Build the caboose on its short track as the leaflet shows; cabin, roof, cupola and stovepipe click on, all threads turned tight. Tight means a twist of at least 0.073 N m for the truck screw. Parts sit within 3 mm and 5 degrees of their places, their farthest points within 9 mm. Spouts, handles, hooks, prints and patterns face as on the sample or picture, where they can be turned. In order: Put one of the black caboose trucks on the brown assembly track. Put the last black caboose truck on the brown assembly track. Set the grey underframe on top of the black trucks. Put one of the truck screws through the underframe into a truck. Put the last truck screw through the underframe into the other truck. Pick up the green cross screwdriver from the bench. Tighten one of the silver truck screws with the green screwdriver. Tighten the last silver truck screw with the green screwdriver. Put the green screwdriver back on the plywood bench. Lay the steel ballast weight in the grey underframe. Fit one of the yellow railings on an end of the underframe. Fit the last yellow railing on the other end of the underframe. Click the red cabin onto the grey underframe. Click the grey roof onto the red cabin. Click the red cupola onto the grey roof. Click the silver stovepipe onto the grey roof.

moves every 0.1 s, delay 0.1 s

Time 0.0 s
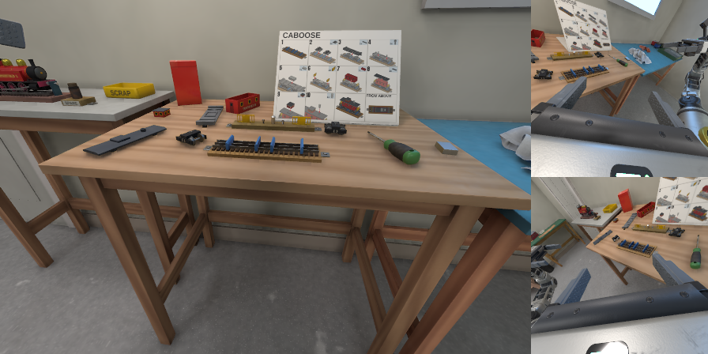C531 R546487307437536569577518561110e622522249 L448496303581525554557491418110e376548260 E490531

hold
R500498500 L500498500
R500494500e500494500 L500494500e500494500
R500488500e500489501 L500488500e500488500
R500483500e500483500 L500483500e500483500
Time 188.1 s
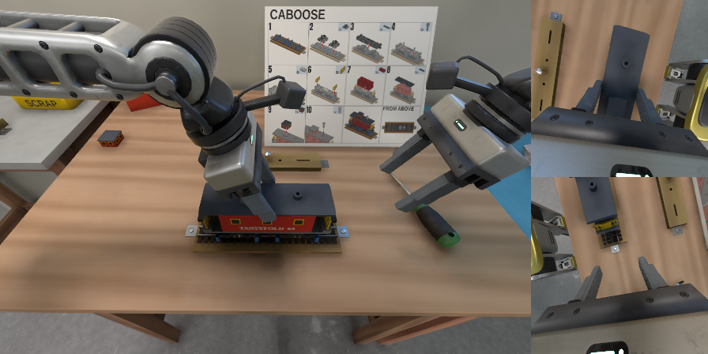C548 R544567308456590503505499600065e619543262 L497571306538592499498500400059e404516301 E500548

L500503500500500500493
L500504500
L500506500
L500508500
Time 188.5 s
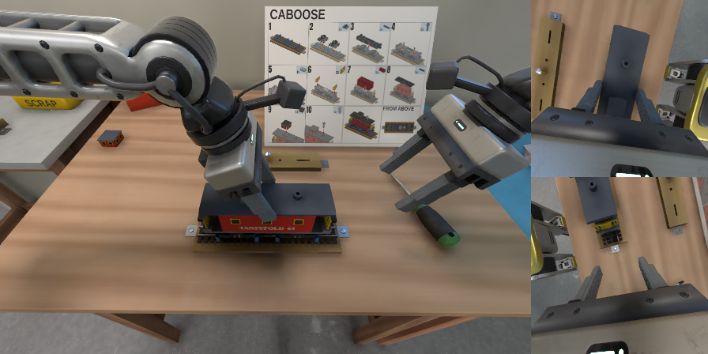C548 R544567308456590502505500600065e619543262 L497571306538592499498500400059e404516301 E500548

L500511500
L500513500
L500516500
L500518500
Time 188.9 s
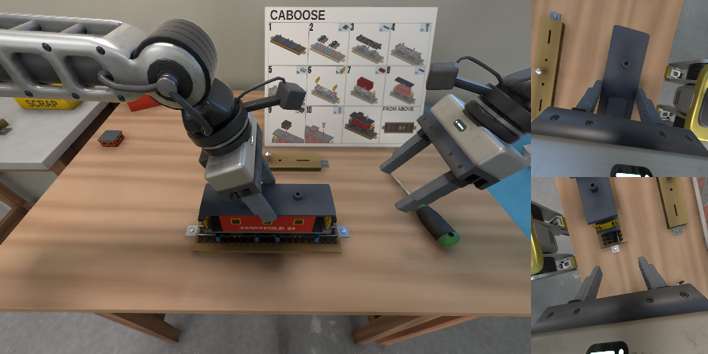C548 R544567308456590503505499600065e619543262 L497571306539592499498500400059e404517301 E500548

hold
hold
L500514500500500501500
L500509500
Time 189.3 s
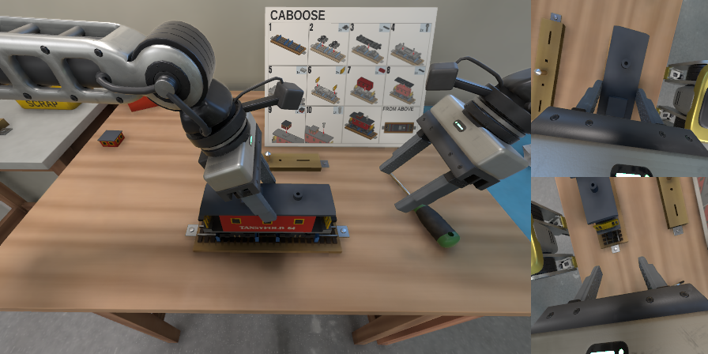C548 R544567308456590503505499600065e619543262 L497571306540592499498500400059e403517301 E500548

L500505500500500501500
L500501500500500500511e499495499
L500500500e500495499
Le501498500
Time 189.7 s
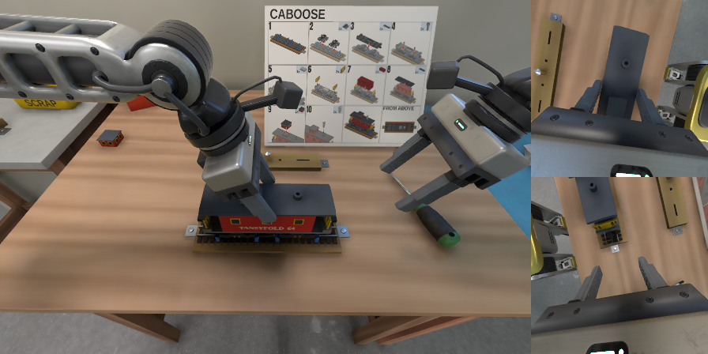C548 R544567308456590502505500600065e619543262 L497571305540592499498500400070e403516300 E500548

L500499500
L500498500
R499501503 L500494500
R496502507500500499496 L500486501
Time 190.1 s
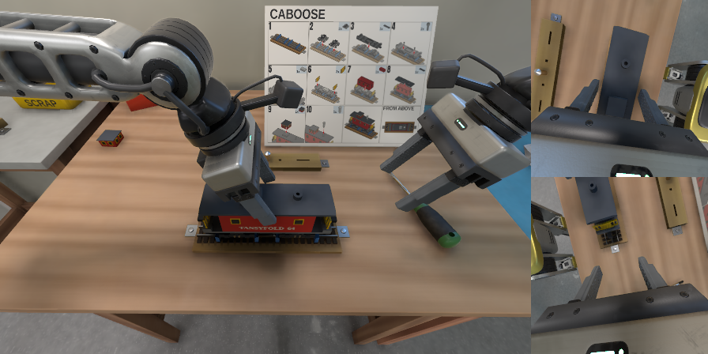C548 R544567308456590503505499600065e619543262 L497570305540592499498500400070e403516300 E500548

R493504513 L498473502500499500500
R490505520500500500496 L493465505500497500500
R486507527 L479468514500491500500
R482508532500500500496 L465480524500485500500
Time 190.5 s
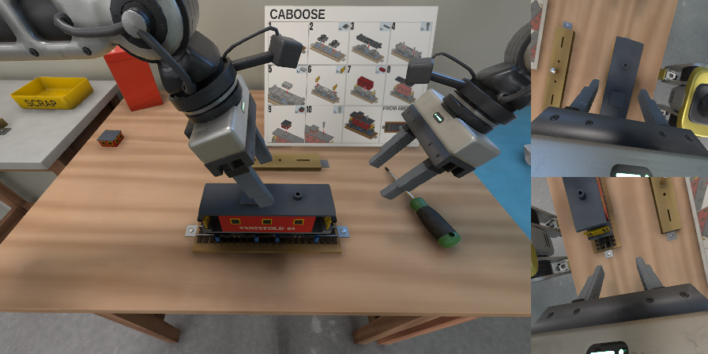C548 R540568315456590502505500600057e615546268 L495558307540592501502500400070e402512298 E500548

R478509534 L456496530501481499500
R476509535500499500496 L453509532501480499497
R474509533 L452515532501480499500e470511474
R471509531500500500496 L452517532501479500500
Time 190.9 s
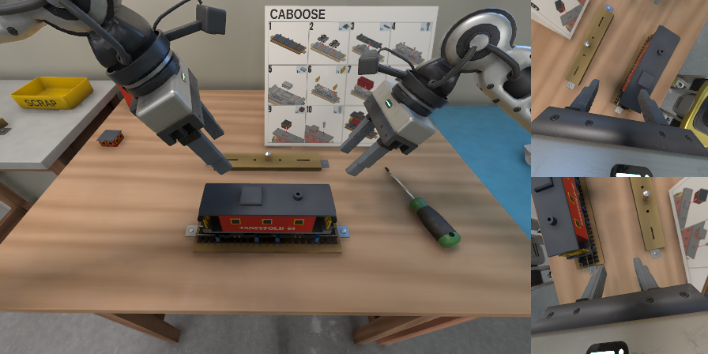C548 R531572329456590501503501600049e605551281 L476558320540591513529501404067e389513289 E500548

R469509529501500500500 L452516532501479500500
R467510527501499500496 L452516532501480500500
R465510524 L452516532501480499500
R463509521501500501496 L452516532501479499497
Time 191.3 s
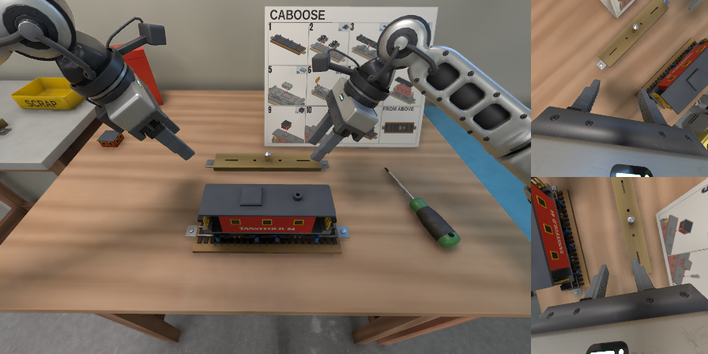C548 R515577343456590501502500600041e588553295 L453566335534590527559501420067e377520277 E500548

R463508518 L451516532501479500500
R465508515500500500496 L451515531501480500500
R470507512 L452515531501480499500e496503493
R475506509 L452516531501479499500
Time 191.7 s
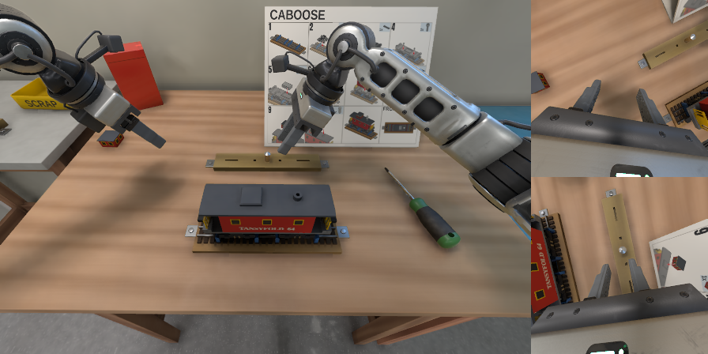C548 R501581349456590500502501600033e575553302 L433572349525590536581501441064e374523272 E500548

R483503507501500501500 L451515531501479500500
R490502504 L451515531501480500497
R496501502 L452515531501480500500
L453515530501480499500
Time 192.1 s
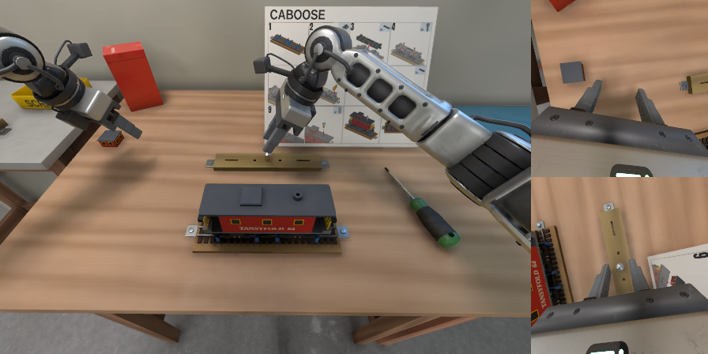C548 R496582351455590501502500600033e571553303 L414578361515589543594501465061e374524272 E500548

L456514527501481499500
L462512524502484500500
L473508518501489500500
L484505511501493500500
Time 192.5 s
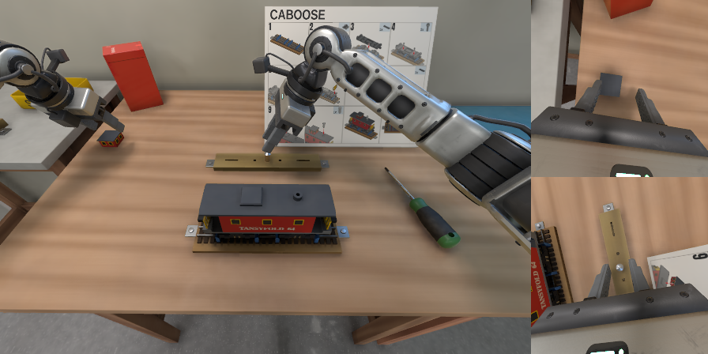C548 R496581351455589501502500600033e570553303 L396584372505588546599500490061e376527276 E500548

L493502505501496500500
hold
hold
hold
hold
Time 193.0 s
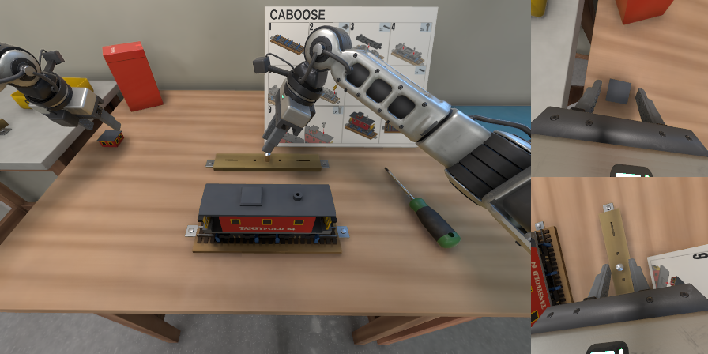C548 R496581351455589501502500600033e570553303 L393585374503588547600500494061e377528278 E500548

L500504500500500500497
L500509499500500500495
Re500501500 L500514499e501501502
L500516499
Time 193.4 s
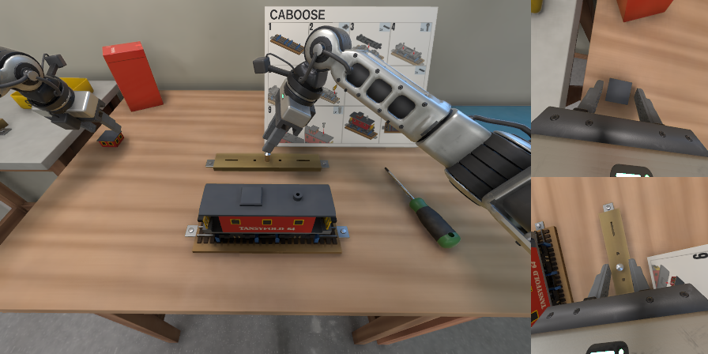C548 R496581351455589501502500600033e570553303 L393587373503588547600500494056e377528278 E500548

L500514500
L500511500
L500506500
hold
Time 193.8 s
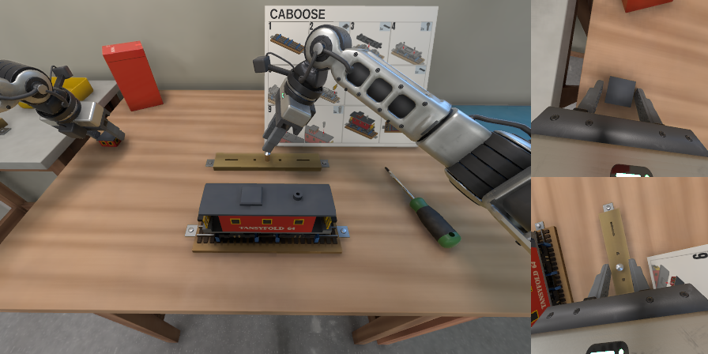C548 R496581351455589501502500600033e570553303 L393592373503588547600500494056e378529278 E500548

hold
hold
L500500500500500500460
L500500500500500500460
L500500500500500500460
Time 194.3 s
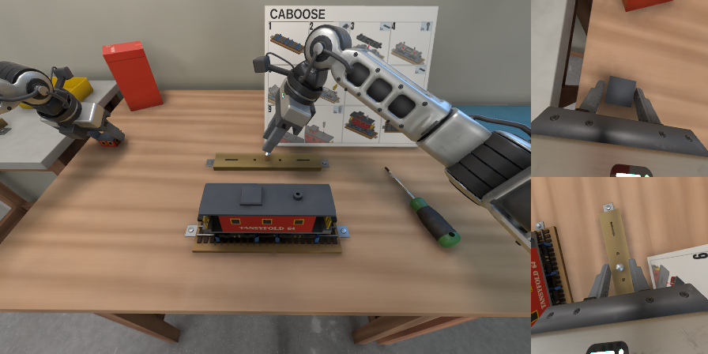C548 R496581351455589501502500600033e570553303 L393593373503588547600500494043e378529278 E500548

L500500500500500500490
L500496500500500500490
L500491500500500500490
L504483498500502500500
L511474494500505500500
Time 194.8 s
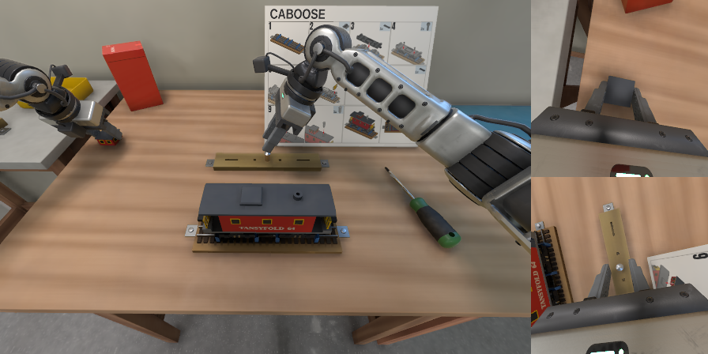C548 R496581351455589501502500600033e570553303 L393590373503588547600500494043e377528277 E500548

L523472485499510500500
L536476477500516500500
L544482471500520500500
L547485469500521500500
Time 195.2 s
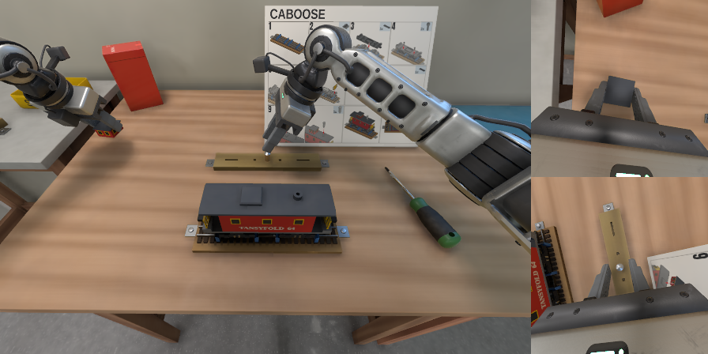C548 R496581351455589501502500600033e570553303 L403580367509588546598500480043e375526274 E500548

L548485469499521500500
L548485469499521500500e498492495
L548486468499521499500
L548486468500522499500
